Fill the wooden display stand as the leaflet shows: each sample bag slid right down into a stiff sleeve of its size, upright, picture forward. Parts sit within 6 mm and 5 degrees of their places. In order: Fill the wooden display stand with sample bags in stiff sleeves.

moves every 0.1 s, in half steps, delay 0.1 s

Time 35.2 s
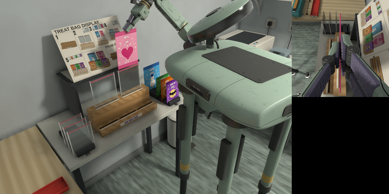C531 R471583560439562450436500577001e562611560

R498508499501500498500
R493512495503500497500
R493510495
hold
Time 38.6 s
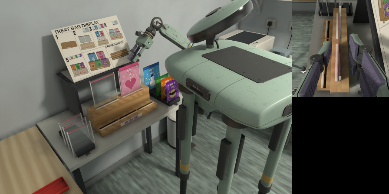C531 R478624566441564452437500577030e582638565

R578496572
R575510578
R565524582
R549538587
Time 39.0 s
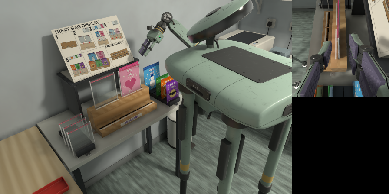C531 R494625582440564451437500577030e585640564

R536550591e485506507
R528558590e483492506
R521564581e483494506
R515572568501500498500e479512509
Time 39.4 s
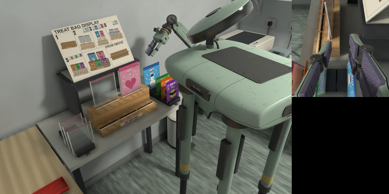C531 R502635601441564451436500577030e582641566

R508566548e484520509
R503550527
R501530509
hold
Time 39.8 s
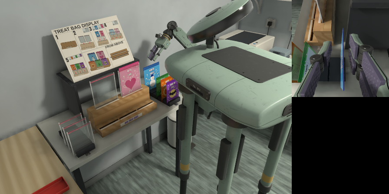C531 R504647610441564451436500577030e580645567

hold
hold
R500508500
R500516500
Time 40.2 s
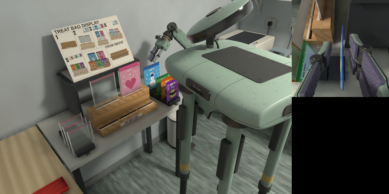C531 R504649610441564451436500577030e580645567

R499528502
R499536502
R500532500
R500522500500500500470
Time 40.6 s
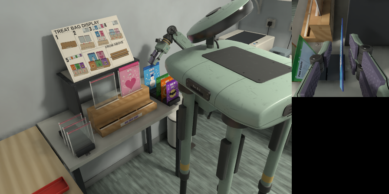C531 R504655610441564451436500577030e582649567

R500510500
R500504500
R500502500
hold
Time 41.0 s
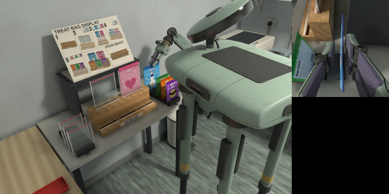C531 R504657610441564451436500577011e582650567

hold
hold
hold
hold
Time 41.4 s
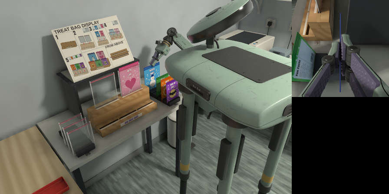C531 R504657610441564451436500577002e582650567

R500486500
R500468500
R502442494502500501500
R509420488
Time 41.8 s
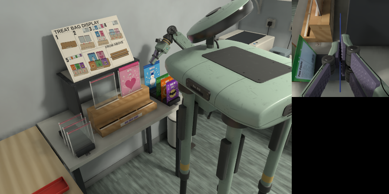C531 R504650609441564451436500577001e581646567

R518404475e509446488
R522404464e520436480
R526404459e524436475
R526402454e519444477
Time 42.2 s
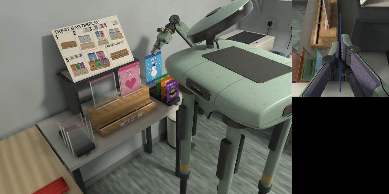C531 R508629603441565452437499577001e584633563

R515408450e512454481
R502412443e510458480
R485420432e507462481
R467432428e504466484
